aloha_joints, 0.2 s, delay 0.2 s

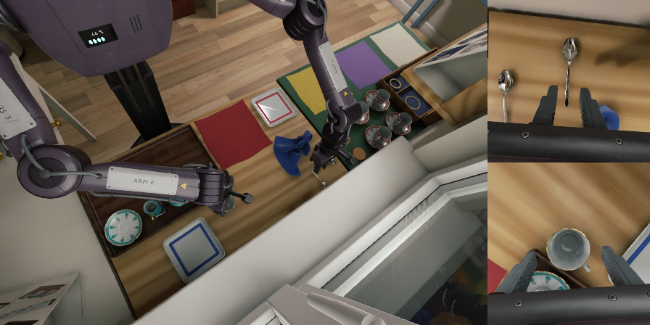R joints 62 2 -89 60 -64 -26 97, 505 69 88, 13 12 -98, 67 -74 0, 84. L joints 59 51 -83 53 -48 -5 90, 585 453 70, 27 0 -96, 2 -100 0, 28. Torso joints 856. Base. Camera 621 -41 886, -24 28 -93, 54 83 12
[1.021, 0.887, -1.447, 0.923, -0.835, -0.083, 1.563, 0.26, 1.087, 0.041, -1.547, 1.049, -1.119, -0.446, 1.702, 0.77, 0.856, 0.000, 0.000, 0.000]

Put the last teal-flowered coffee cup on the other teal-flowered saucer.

[1.021, 0.888, -1.447, 0.924, -0.835, -0.083, 1.563, 0.26, 1.038, -0.035, -1.589, 0.873, -1.019, -0.417, 1.598, 0.74, 0.856, 0.000, 0.000, 0.000]
